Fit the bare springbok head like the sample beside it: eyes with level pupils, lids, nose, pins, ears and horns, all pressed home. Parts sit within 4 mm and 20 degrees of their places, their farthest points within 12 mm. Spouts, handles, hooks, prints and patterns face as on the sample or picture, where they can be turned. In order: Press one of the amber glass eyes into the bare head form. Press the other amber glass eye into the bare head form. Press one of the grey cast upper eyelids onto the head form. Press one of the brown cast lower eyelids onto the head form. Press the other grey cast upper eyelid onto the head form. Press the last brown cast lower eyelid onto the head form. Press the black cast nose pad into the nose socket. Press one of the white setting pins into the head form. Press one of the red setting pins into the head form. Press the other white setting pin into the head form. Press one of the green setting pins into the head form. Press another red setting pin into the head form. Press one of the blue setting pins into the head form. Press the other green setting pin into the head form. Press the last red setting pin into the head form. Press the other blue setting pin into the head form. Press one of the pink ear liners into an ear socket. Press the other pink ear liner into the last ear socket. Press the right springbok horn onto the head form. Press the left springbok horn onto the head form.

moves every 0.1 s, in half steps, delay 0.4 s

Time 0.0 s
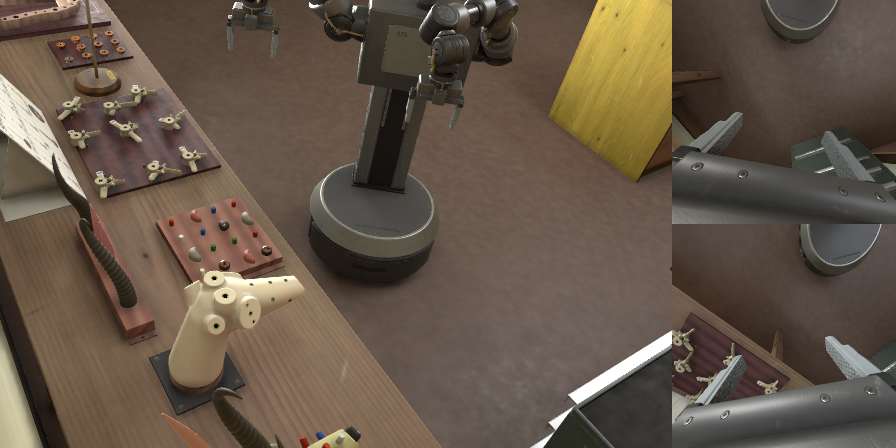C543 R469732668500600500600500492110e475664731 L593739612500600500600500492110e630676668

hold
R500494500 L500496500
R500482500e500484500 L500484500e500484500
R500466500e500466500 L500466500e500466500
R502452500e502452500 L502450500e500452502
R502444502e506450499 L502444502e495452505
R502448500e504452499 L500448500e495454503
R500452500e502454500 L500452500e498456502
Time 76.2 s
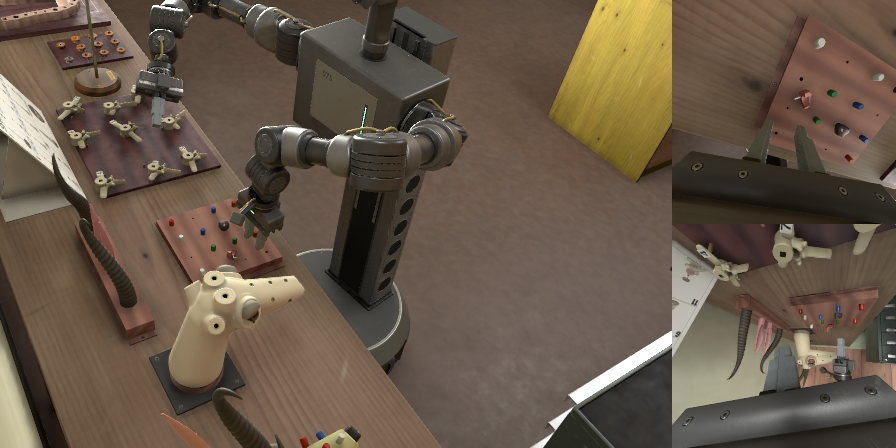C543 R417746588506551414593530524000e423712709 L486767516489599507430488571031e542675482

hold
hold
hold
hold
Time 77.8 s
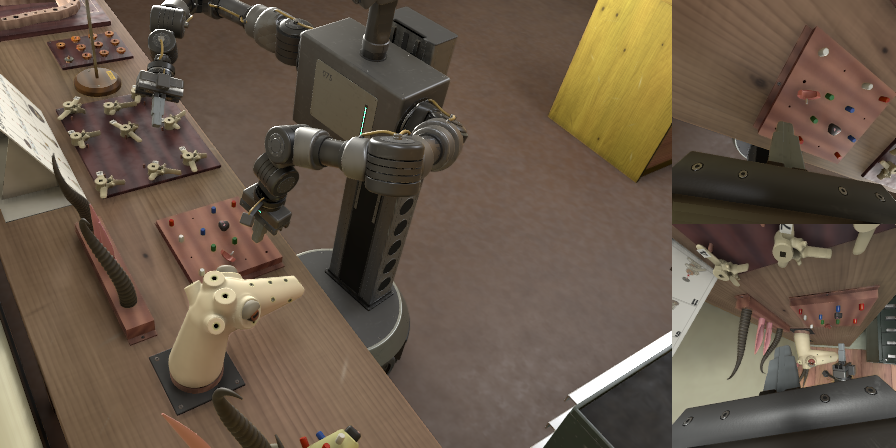C543 R417746588506551414593530524000e423712709 L487764514486599509426484565000e547674479

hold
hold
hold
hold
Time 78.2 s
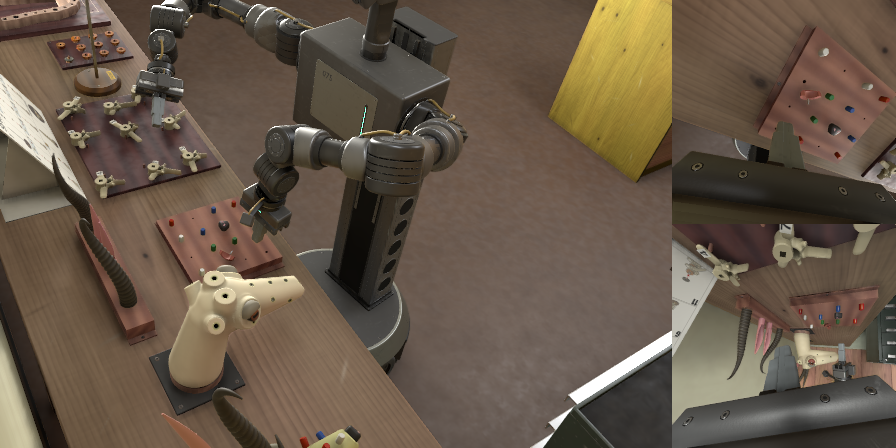C543 R417746588506551414593530524000e423712709 L487764514486599509426484565000e547674479

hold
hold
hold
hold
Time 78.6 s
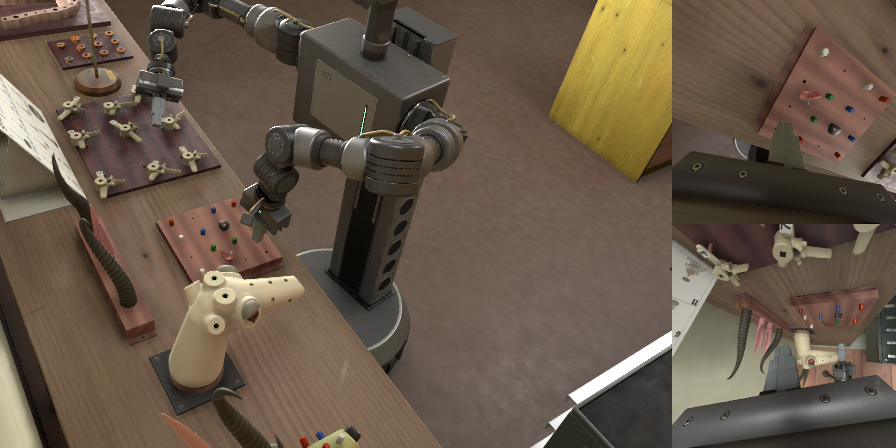C543 R417746588506551414593530524000e423712709 L487764514486599509426484565000e547674479

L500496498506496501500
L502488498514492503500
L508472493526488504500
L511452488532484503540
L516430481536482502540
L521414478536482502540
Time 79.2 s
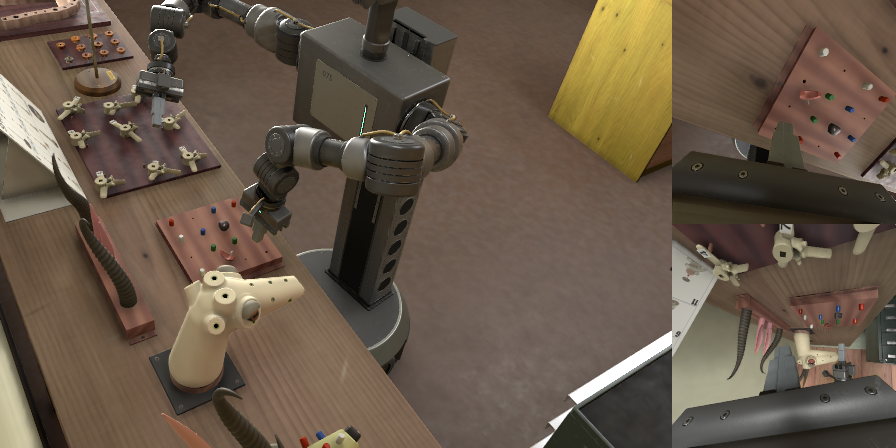C543 R417746588506551414593530524000e423712709 L487764514486599510425483564000e547674479

L524402475539482500540
L529396472539484498535e579490487
L532396468537484498500e569488493
L532396466538486496500e560488497
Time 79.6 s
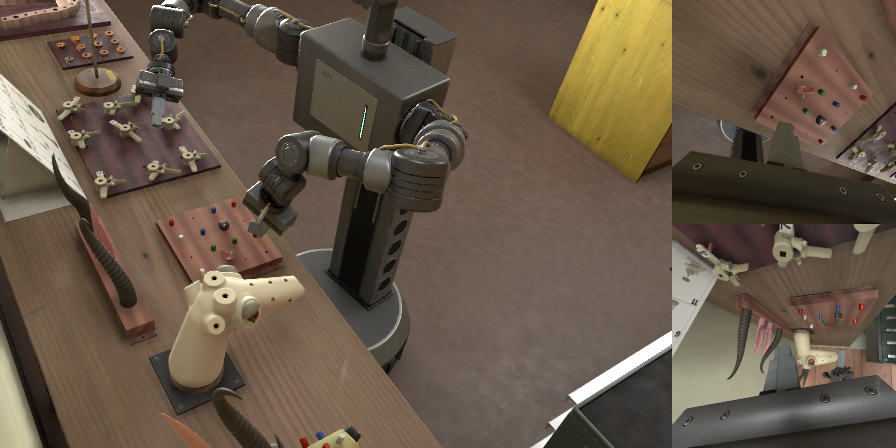C543 R417746587506551414592530524000e423712709 L489755512482595527420470552002e559676473

L532402466538486494500
L532410466538486494500
L530422466538488494500
L530432468539488492500
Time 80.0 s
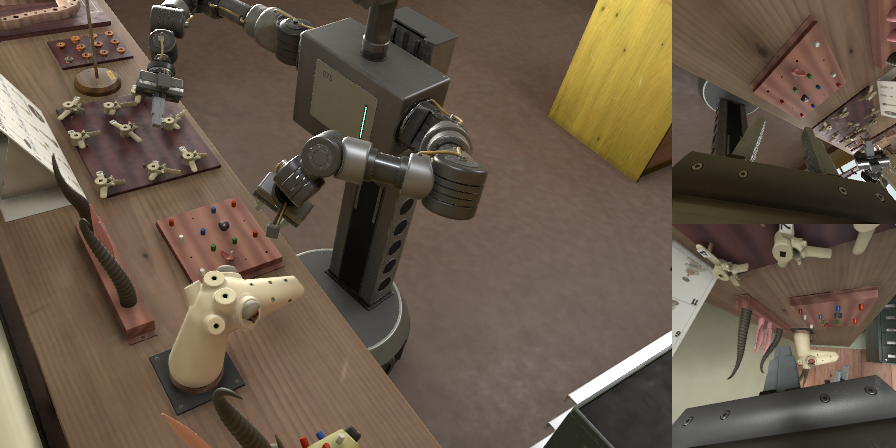C543 R417746588506551414592530524000e423712709 L494735506478585548415459533051e575675470

L525446471539490490500
L522456476539490490500
L518470482537492490500
L513480487535494489500
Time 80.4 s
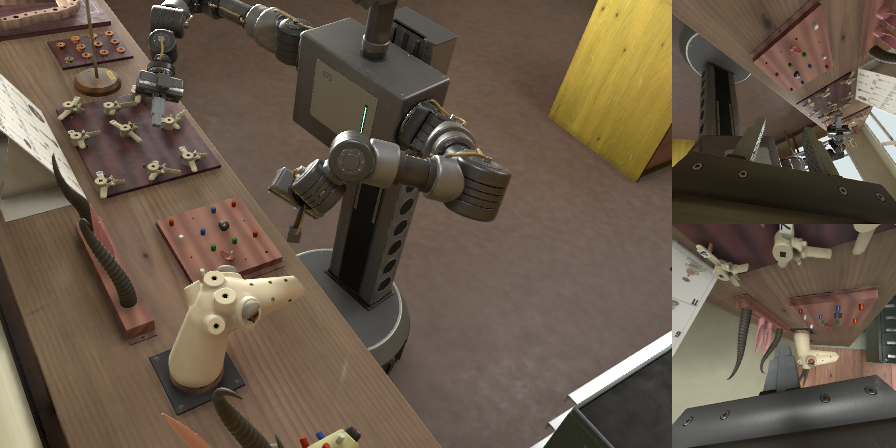C543 R417746588506551414593530524000e423712709 L500719501475573564411456515051e584674470

L508490492528496492500
L505496495522496495500
L502498498513498497500
L500500500507498497500
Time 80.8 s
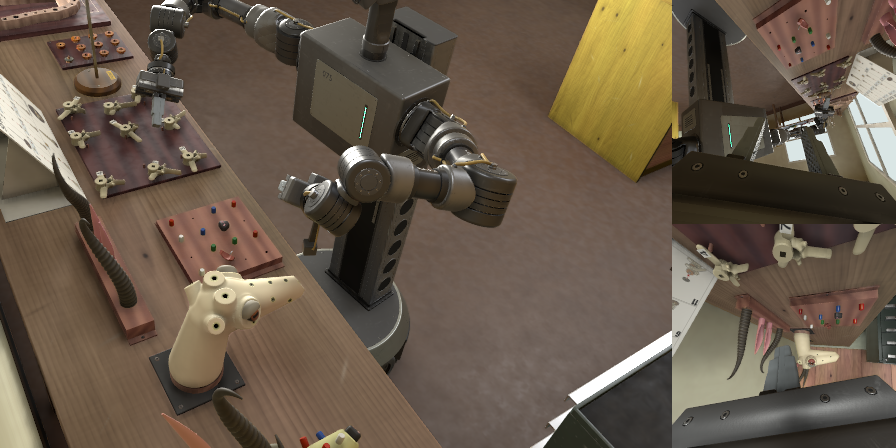C543 R417746588506551414593530524000e423712709 L505708495474553581408461496051e586677468

L500500502502500498500
hold
hold
R500500498505502495500
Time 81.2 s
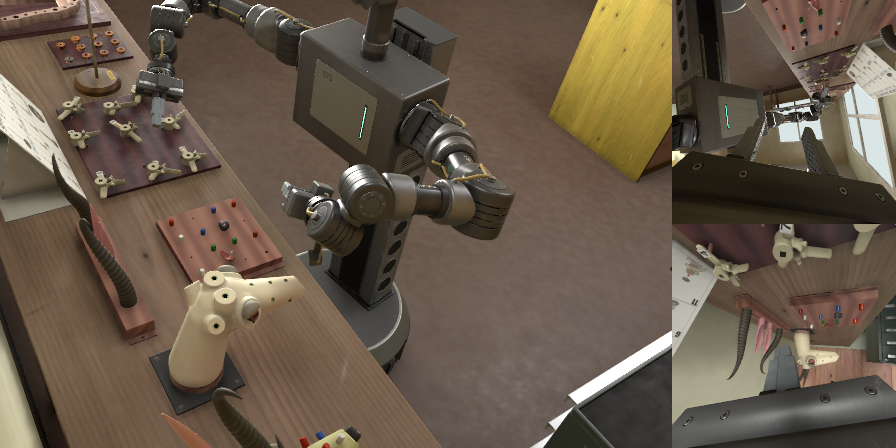C543 R417746588506551414593530524000e423712709 L507707493473541587407466487051e587682467

R503500497510504490500
R509502488516506481500
R517504477522510476518
R526506465526512473500
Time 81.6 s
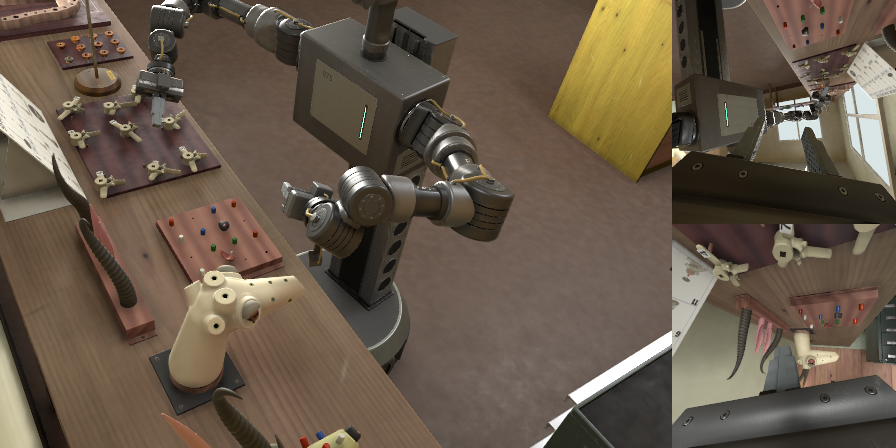C543 R417746588506551414593530524000e423712709 L506707493474540588407467487051e586682467

R532508456528512475500
R538510447530514476500
R544512438529514478500
R552514430529516478500
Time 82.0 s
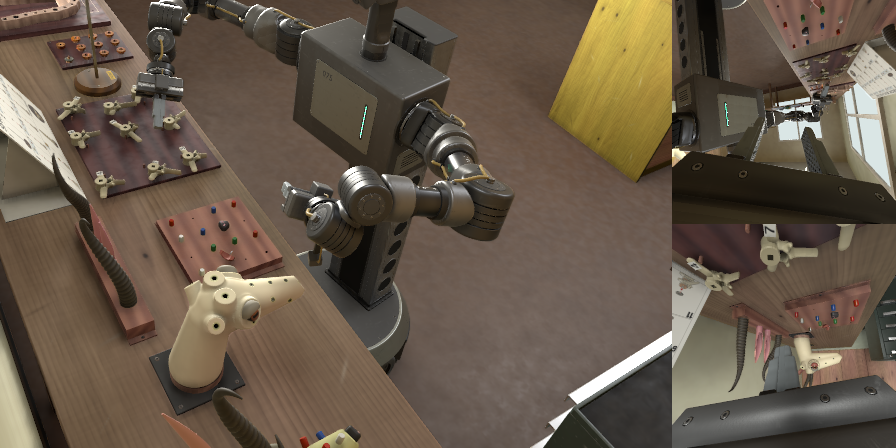C543 R419746585509558419596517522000e419711703 L506707494474540588407467487051e586682467

R556514424528516477500e469464362
R561516419529518478500
R563516418529518480500
R566520414531520482500
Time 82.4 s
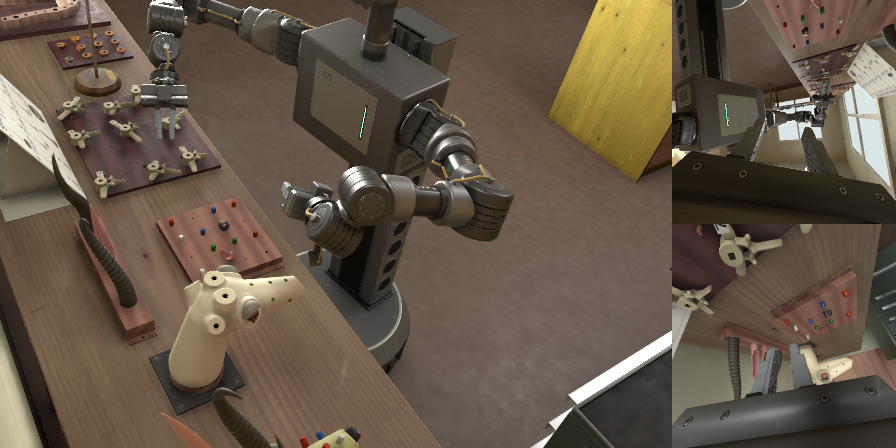C543 R426748575513571431599496514018e409707684 L506707493474540588407467487051e586682467

R565520412530520484500
R566524412530520484500
R566524414530520484500e539480353
R565528420530522486500
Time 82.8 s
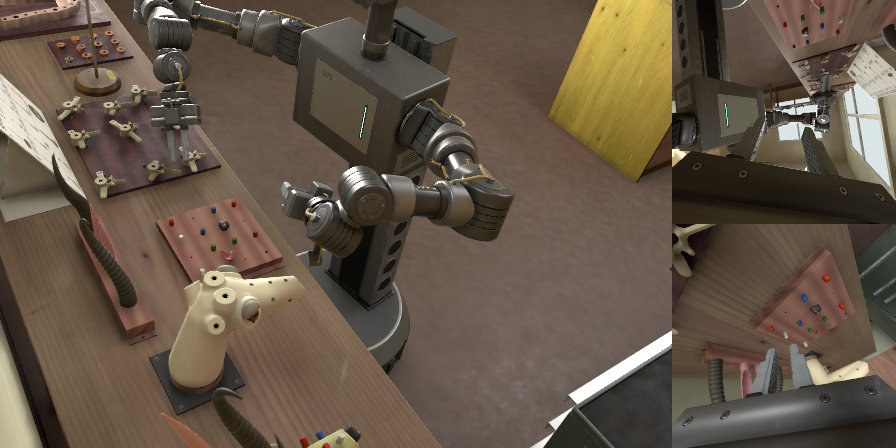C543 R436751562516580443598482503018e404700655 L506707493474540588407467487051e586682466

R562528424529522488500
R559532429529522488500
R556534432529522488500e567492390
R550538441531522490500e574488398
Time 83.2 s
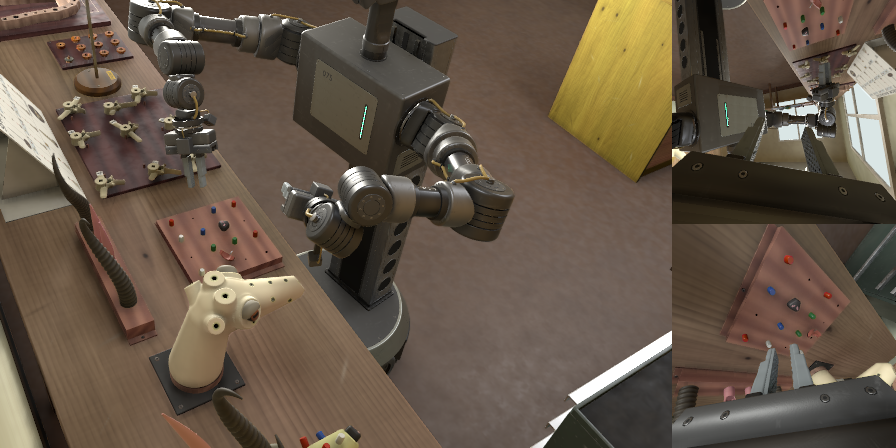C543 R451756543520590460594471482018e409696624 L506707493474540588407467487051e586682466

R544538450530522494500e576492406
R537540463529522496500e569506421
R528538473528520496500e564506434
R520532486523518497500e552502452
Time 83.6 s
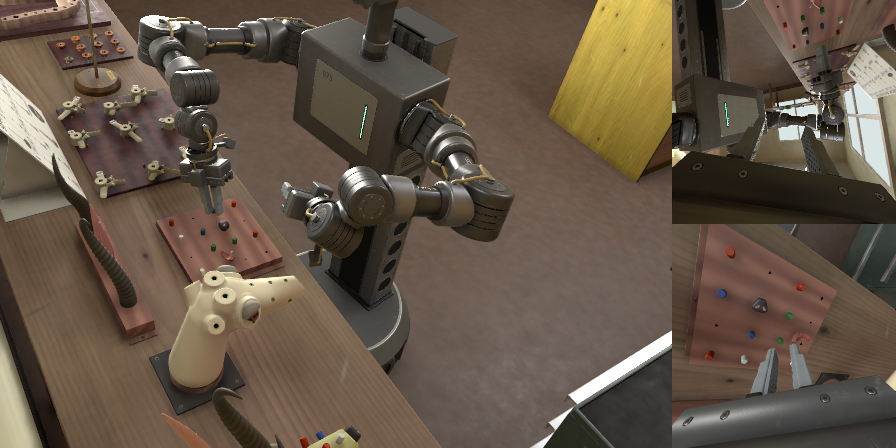C543 R462762528523594476587469462018e421695600 L506707493474540588407467487051e586682467

R510524492517512498500e535496471
R505514497508508500500e518500485
hold
R502502500
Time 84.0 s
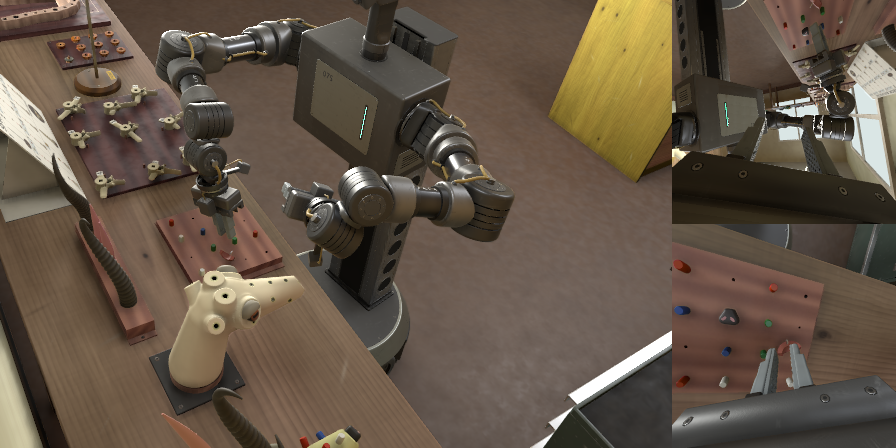C543 R470770520525597493579476444018e435695584 L507707493474540588407467487051e586682467

hold
hold
hold
hold
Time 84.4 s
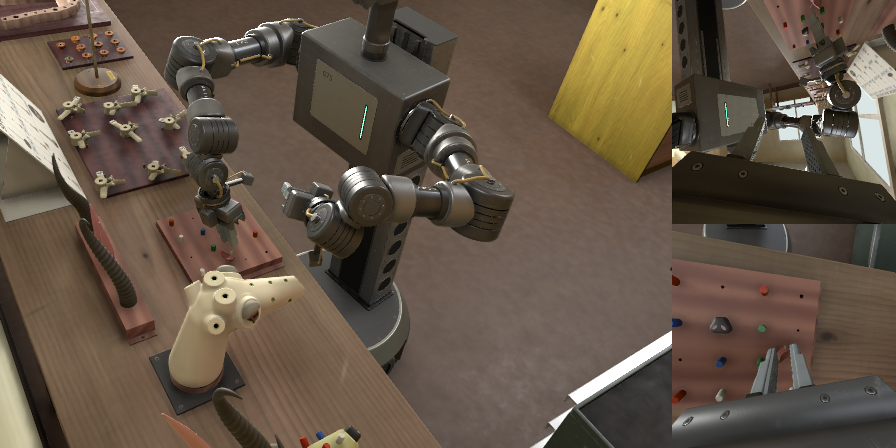C543 R471773519525597499575480437018e440695579 L507707493474540588407467487051e586682467

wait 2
R502508502502500498500
R505518503
R508526502500498498500
R508528500
R506526499
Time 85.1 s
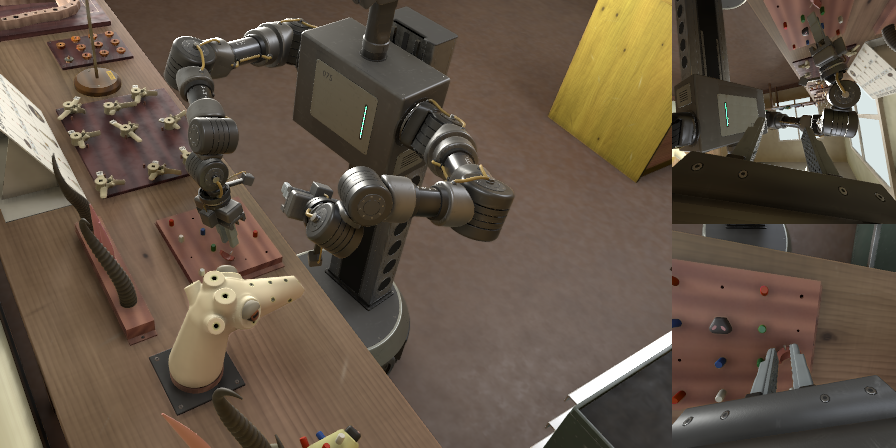C543 R472774519525597499575480437018e440695579 L507707493474540588407467487051e586682467

R506522501
R504512501
hold
hold
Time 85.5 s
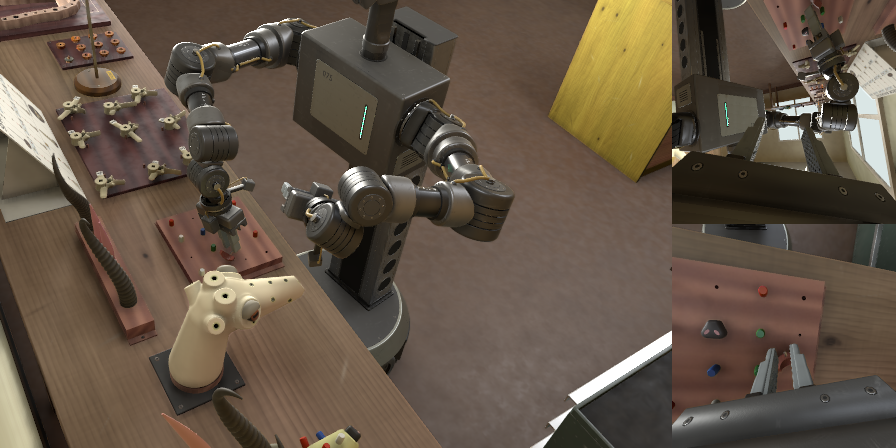C543 R473779519526597499576479438018e440698578 L506707493474540588407467487051e586682467

R500500502500500500482
hold
hold
hold
hold
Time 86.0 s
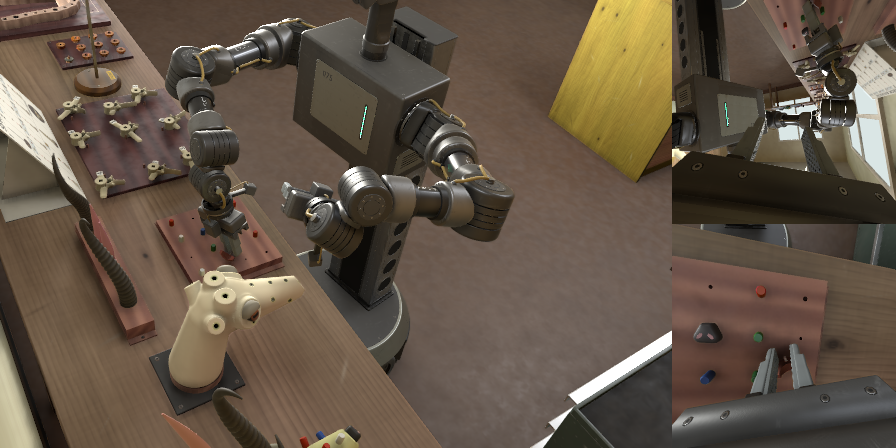C543 R474781519526597499575479438018e440700578 L507707493474540588407467487051e586682467

R498494500
R498486500
R498478500
R498474502
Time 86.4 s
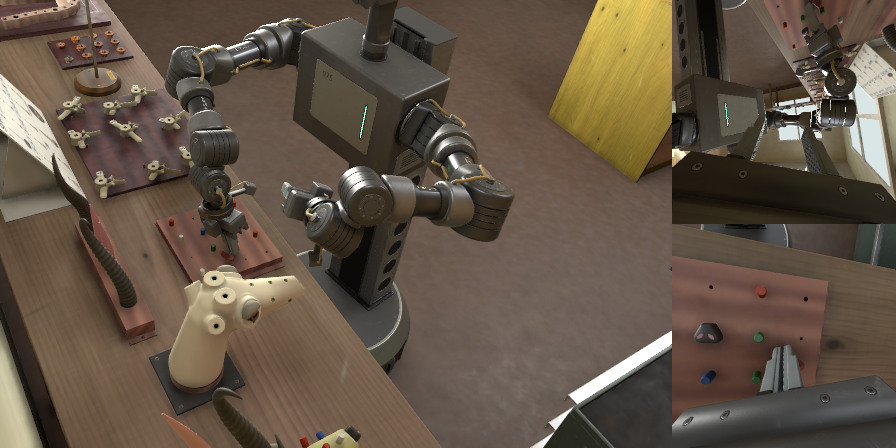C543 R474781519526597500575479438002e440700578 L507707493474540588407467487051e586682467

R498476502
R498482500
R498490500
R498494500
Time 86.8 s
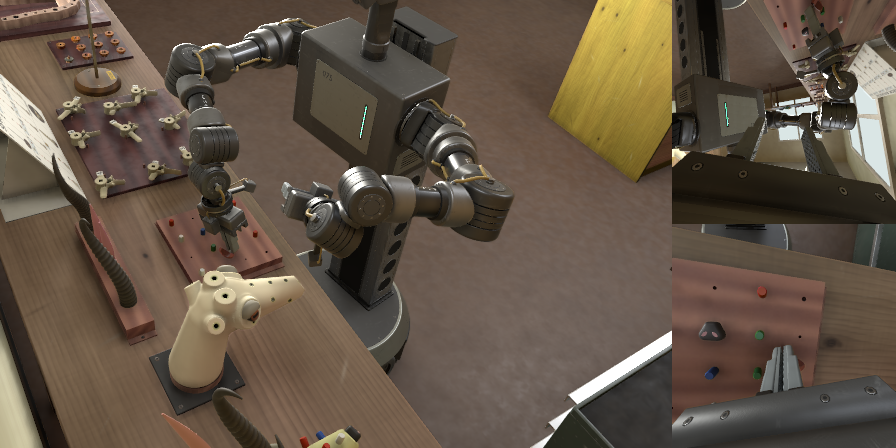C543 R473778519526597499575479438002e440699578 L506707493474540588407467487051e586682467

hold
hold
hold
R498488500494496501500
